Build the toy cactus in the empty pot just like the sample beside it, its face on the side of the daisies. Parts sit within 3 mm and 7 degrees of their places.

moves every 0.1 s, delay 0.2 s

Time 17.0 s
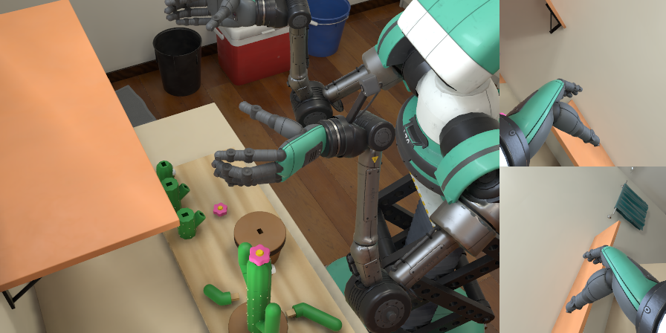C547 R468654496430491429428504570096t515488623i521606624m504606625r487607622l472604602e535740529 L492648409405489529529501596096t515512623i521394624m504394625r487393622l472396602e554732387

hold
B499497503
B498489511
B496477521
B494466532
B492458540
B491452546
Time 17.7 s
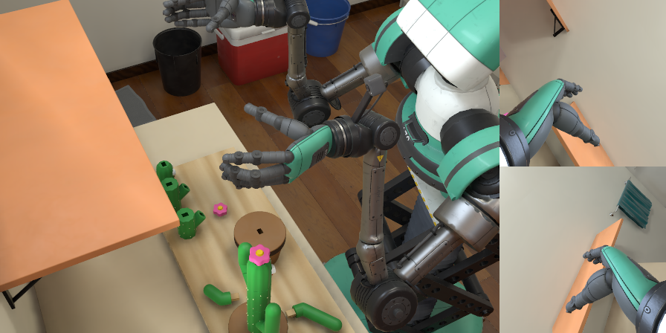C547 R468654496436491424424504564096t515488623i521606624m504606625r487607622l472604602e533740534 L497648410403489522522501597096t515512623i521394624m504394625r487393622l472396602e560732393

B491448549
B491447550
B492450548
B493455544
B494462537
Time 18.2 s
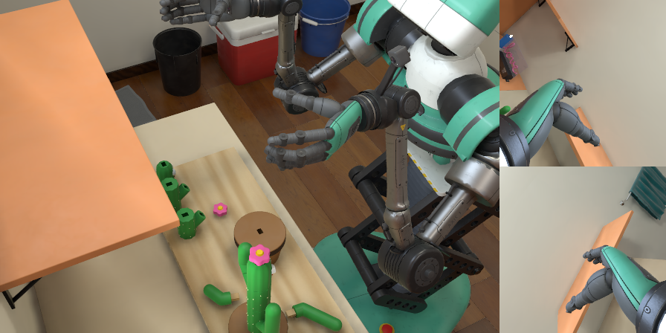C547 R467654498448491415414504551096t515488623i521606624m504606625r487607622l472604602e525740546 L510648419401489507507501600096t515512623i521394624m504394625r487393622l472396602e576732412

B494471528
B496482517
B498492507
hold
hold
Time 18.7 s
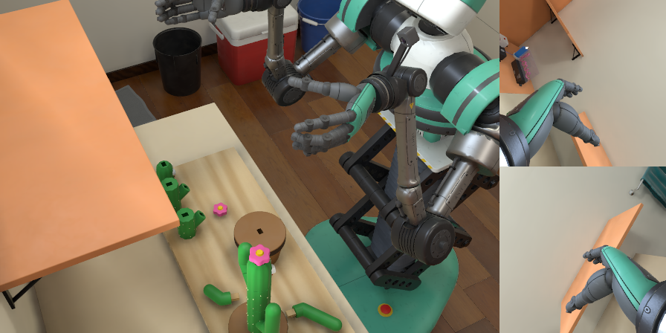C547 R466654500456491411410504543096t515488623i521606624m504606625r487607622l472604602e519740551 L516647424401489498498502600096t515512623i521394624m504394625r487393622l472396602e582732422

hold
hold
L500499502
hold
Li501500500r500511501l500502501
